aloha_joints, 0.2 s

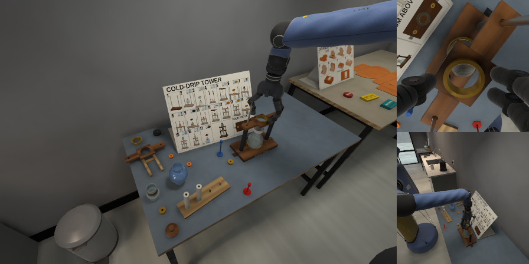R joints 119 51 -130 98 -71 16 -94, 769 -449 230, -2 0 -100, -68 -73 1, 67, tips 0 -46 176, 15 44 178, -15 44 178. Torso joints 673. Base. Head -10 43. Camera 138 -22 774, 72 -13 -69, -18 -98 0
[2.069, 0.885, -2.269, 1.714, -1.243, 0.272, -1.633, 0.44, 0.000, -0.046, 0.176, 0.015, 0.044, 0.178, -0.015, 0.044, 0.178, 0.673, 0.000, 0.000, 0.000, -0.178, 0.752]

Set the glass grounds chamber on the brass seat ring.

[2.076, 0.885, -2.266, 1.715, -1.253, 0.278, -1.634, 0.45, 0.000, -0.045, 0.176, 0.015, 0.045, 0.178, -0.015, 0.045, 0.178, 0.673, 0.000, 0.000, 0.000, -0.178, 0.752]
